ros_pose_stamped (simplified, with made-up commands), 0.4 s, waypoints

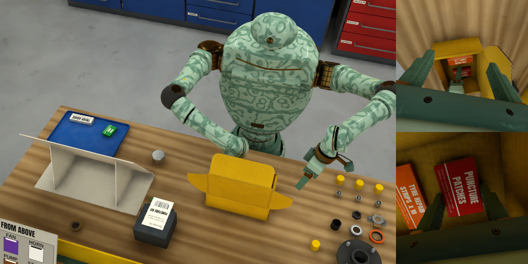R 549 -50 20, 17 -1 -98, -2 -100 0, 54. L 570 199 212, 7 -26 -96, 92 -35 16, 81. Base. Camera 1461 48 1359, -65 -16 -75, -25 97 1
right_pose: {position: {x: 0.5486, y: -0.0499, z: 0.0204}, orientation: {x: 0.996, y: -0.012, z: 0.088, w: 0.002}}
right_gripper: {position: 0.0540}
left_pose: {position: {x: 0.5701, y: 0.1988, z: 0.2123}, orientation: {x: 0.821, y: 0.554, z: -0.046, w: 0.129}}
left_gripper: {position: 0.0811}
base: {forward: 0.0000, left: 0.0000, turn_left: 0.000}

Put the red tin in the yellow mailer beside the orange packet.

right_pose: {position: {x: 0.5485, y: -0.0498, z: 0.0198}, orientation: {x: 0.996, y: -0.015, z: 0.089, w: 0.003}}
right_gripper: {position: 0.0709}
left_pose: {position: {x: 0.5701, y: 0.1989, z: 0.2124}, orientation: {x: 0.825, y: 0.548, z: -0.045, w: 0.128}}
base: {forward: 0.0000, left: -0.0004, turn_left: 0.000}
